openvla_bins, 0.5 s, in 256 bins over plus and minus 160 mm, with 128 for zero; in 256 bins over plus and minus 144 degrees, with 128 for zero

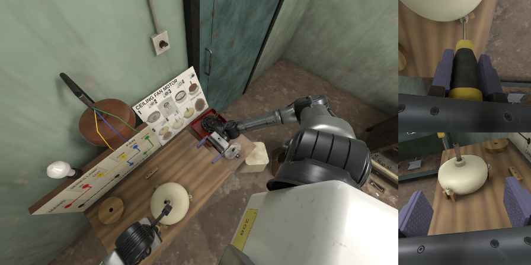R 35 99 700, -73 65 -21, -68 -66 32, 92. L -172 371 551, 0 44 90, 63 70 -34, 29. Base. Camera 1675, 0 -44 -90

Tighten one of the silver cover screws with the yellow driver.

128 128 128 128 128 128 250 128 127 129 128 152 178 0 128 128 128
